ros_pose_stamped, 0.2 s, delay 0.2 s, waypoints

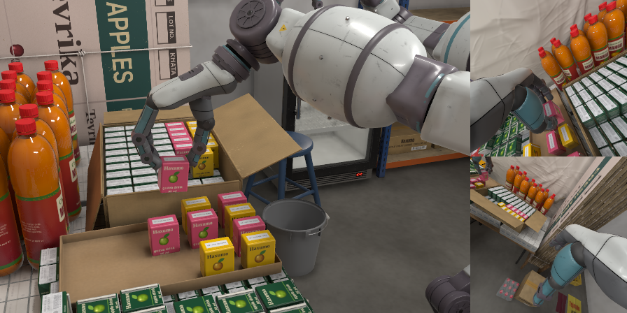R 451 -559 428, 0 0 -100, 100 0 0, 119, tips 21 -14 152, 30 130 154, 6 130 155. L 896 30 290, 14 0 -99, -99 -1 -14, 42, tips 21 -24 153, 34 -87 154, 9 -86 155. Base. Camera 992 775 622, -24 -88 -41, -96 26 0
right_pose: {position: {x: 0.4515, y: -0.5594, z: 0.4276}, orientation: {x: 0.707, y: 0.707, z: 0.000, w: 0.000}}
right_gripper: {position: 0.1190}
right_thumb: {thumb_x: 0.0213, thumb_y: -0.0136, thumb_z: 0.1519}
right_index: {index_x: 0.0299, index_y: 0.1296, index_z: 0.1536}
right_middle: {middle_x: 0.0058, middle_y: 0.1303, middle_z: 0.1545}
left_pose: {position: {x: 0.8964, y: 0.0300, z: 0.2896}, orientation: {x: -0.710, y: 0.700, z: -0.052, w: 0.050}}
left_gripper: {position: 0.0419}
left_thumb: {thumb_x: 0.0210, thumb_y: -0.0244, thumb_z: 0.1530}
left_index: {index_x: 0.0337, index_y: -0.0869, index_z: 0.1544}
left_middle: {middle_x: 0.0087, middle_y: -0.0864, middle_z: 0.1545}
base: {forward: 0.0000, left: 0.0000, turn_left: 0.000}

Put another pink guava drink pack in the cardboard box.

right_pose: {position: {x: 0.4515, y: -0.5593, z: 0.4271}, orientation: {x: 0.707, y: 0.707, z: 0.000, w: 0.000}}
right_thumb: {thumb_x: 0.0212, thumb_y: -0.0135, thumb_z: 0.1519}
left_pose: {position: {x: 0.8701, y: -0.0665, z: 0.2896}, orientation: {x: -0.710, y: 0.701, z: -0.055, w: 0.050}}
left_gripper: {position: 0.0276}
left_thumb: {thumb_x: 0.0214, thumb_y: -0.0344, thumb_z: 0.1513}
left_index: {index_x: 0.0333, index_y: -0.0821, index_z: 0.1537}
left_middle: {middle_x: 0.0083, middle_y: -0.0814, middle_z: 0.1532}
base: {forward: -0.0001, left: 0.0003, turn_left: 0.001}
